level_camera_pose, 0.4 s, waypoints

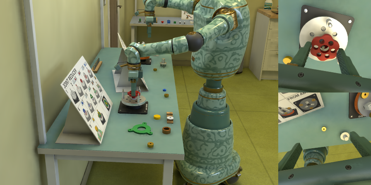R 73 459 2193, 0 100 1, -3 -1 100, 110. L -17 624 1563, 1 100 0, 6 0 100, 60. Base. Camera 1538, 1 37 93, 100 -2 0
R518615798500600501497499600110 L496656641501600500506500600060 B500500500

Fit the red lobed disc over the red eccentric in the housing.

L496658641501600500506500600050 B500501500
